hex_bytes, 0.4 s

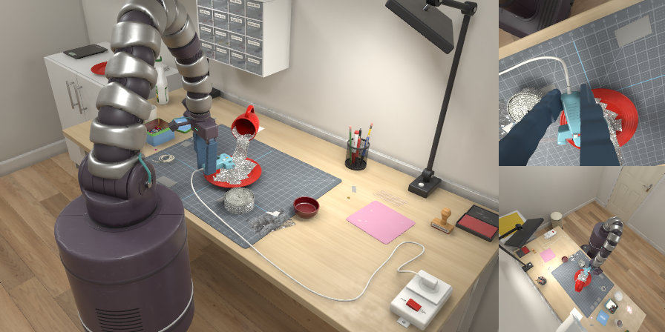R -163 814 1279, -1 100 -1, -57 0 82, 33. Camera 1665, 0 54 84, 100 1 0

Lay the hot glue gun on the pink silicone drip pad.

7145216547E77D7817CBB
